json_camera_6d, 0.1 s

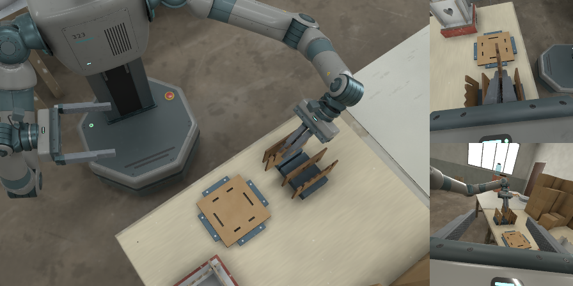R -271 -35 1057, 97 -10 21, 19 87 -46, 128. L 208 28 1235, -54 65 54, -57 -75 33, 6. Base. Camera 1298, 0 -40 -92
{"right": {"position": [-0.271, -0.035, 1.057], "rotation": [0.132, -0.488, -0.863, 0.191, 0.867, -0.461], "gripper": 0.128}, "left": {"position": [0.208, 0.028, 1.235], "rotation": [-0.621, 0.136, -0.772, -0.572, -0.752, 0.328], "gripper": 0.006}, "base": [0.000, 0.000, 0.000]}

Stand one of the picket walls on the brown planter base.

{"right": {"position": [-0.271, -0.035, 1.057], "rotation": [0.131, -0.489, -0.862, 0.191, 0.866, -0.462], "gripper": 0.128}, "left": {"position": [0.146, 0.055, 1.224], "rotation": [-0.620, 0.133, -0.773, -0.572, -0.751, 0.329], "gripper": 0.000}, "base": [0.000, 0.000, 0.000]}
